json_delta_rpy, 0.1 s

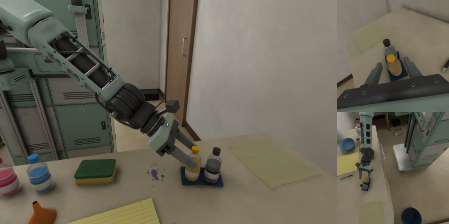R 703 522 878, 35 73 -59, 90 -44 0, 60. Camera 1020 348 1166, -87 27 -42, 28 96 5

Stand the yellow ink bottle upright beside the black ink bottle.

{"arm": {"position": {"x": -4.3, "y": -8.0, "z": 18.0}}}
